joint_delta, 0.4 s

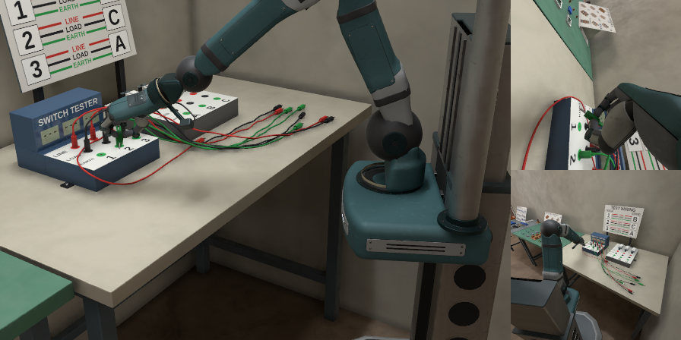R joints 2 15 117 -11 -37, 652 -33 116, 42 -38 -83, 87 44 24, 1, tips 18 35 106, 18 56 108, 7 45 62. Torso joints 477. Base. Camera 203 1272 667, 10 -90 -43, -99 -11 -1

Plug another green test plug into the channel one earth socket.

R506534493408340499t500507496i501492495m500500500 B500500500
